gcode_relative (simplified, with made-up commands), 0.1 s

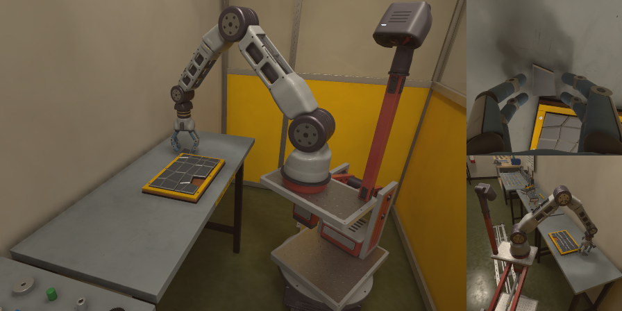R 466 -539 32, 0 -1 -100, -71 71 0, 56, tips 18 -36 147, 18 36 146, -18 36 146, -18 -37 146. Base. Camera 1051 476 546, -59 -68 -43, -76 65 2

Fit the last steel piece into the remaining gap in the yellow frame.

G91 G1 X0.5 Y0.1 Z-3.1 A0.0 B0.0 C0.0 S56.2
